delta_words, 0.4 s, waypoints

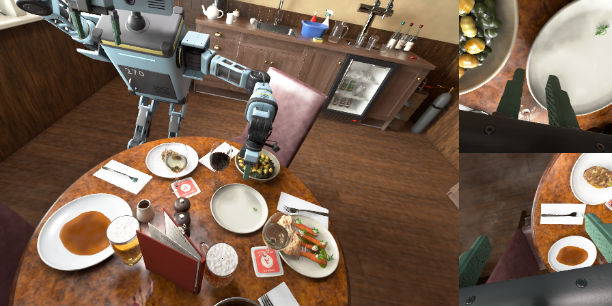R -388 248 773, 0 100 0, 99 0 -13, 110. L 160 620 590, -3 98 -18, -20 -18 -96, 26. Camera 705, 10 66 75, 99 -15 0

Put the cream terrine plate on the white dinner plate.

R right 0 tipaway 0 L down 5
